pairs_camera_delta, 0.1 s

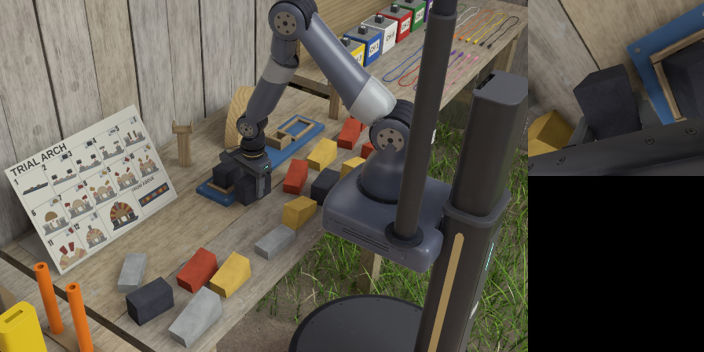R -33 37 1883, -1 81 59, -68 -44 59, 50. Base. Camera 1197, 1 -81 -59

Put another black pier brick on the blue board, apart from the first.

position x=+10 y=-47 z=+0 rotation rx=+0.0 ry=-1.1 rz=-0.2 grip=-9 | base forward=+0 left=+0 turn_left=+0.0
